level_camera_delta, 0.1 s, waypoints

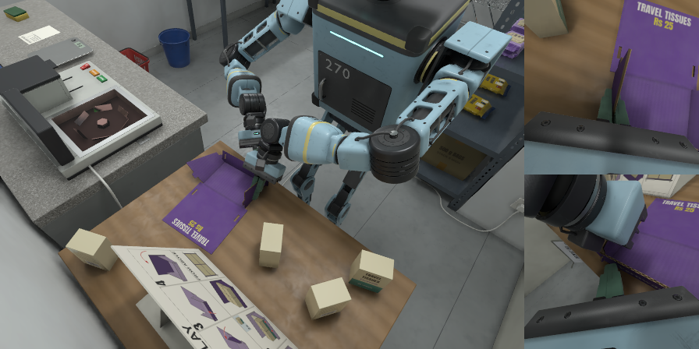R 16 731 596, 15 54 -83, -98 0 -18, 0. L -2 745 505, -29 86 -42, -83 -1 56, 2. Base. Camera 1644, 2 79 62, 100 -3 0

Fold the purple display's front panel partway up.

R509509528501500500500 L501508500502500498498 B500500500
